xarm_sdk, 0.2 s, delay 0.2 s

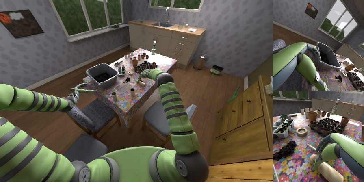R 907 -129 42, 15 37 -92, 93 -37 0, 53, tips 15 8 146, 23 75 144, 6 76 144. L 620 312 248, 66 -61 -44, -67 -75 3, 118, tips 15 27 141, 23 -110 144, 6 -110 144. Camera 53 -8 787, 67 -7 -74, -11 -99 0
right.set_servo_cartesian([906.9, -129.3, 42.4, -179.9, -23.2, 68.0])
right.set_gripper_position(380)
right.move_thumb(15.0, 8.1, 146.3)
right.move_index(22.7, 75.5, 143.6)
right.move_middle(6.0, 76.3, 143.9)
left.set_servo_cartesian([619.6, 312.4, 247.9, 176.6, -63.8, -38.7])
left.set_gripper_position(850)
left.move_thumb(15.1, 27.5, 140.9)
left.move_index(23.2, -110.2, 143.8)
left.move_middle(6.1, -110.3, 143.7)

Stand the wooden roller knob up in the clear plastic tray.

right.set_servo_cartesian([910.5, -119.8, 18.1, -180.1, -23.1, 67.8])
right.set_gripper_position(362)
right.move_thumb(15.3, 7.9, 145.9)
right.move_index(22.7, 73.6, 143.4)
right.move_middle(5.9, 73.4, 143.4)
left.set_servo_cartesian([619.4, 312.4, 248.0, 176.7, -63.8, -38.8])
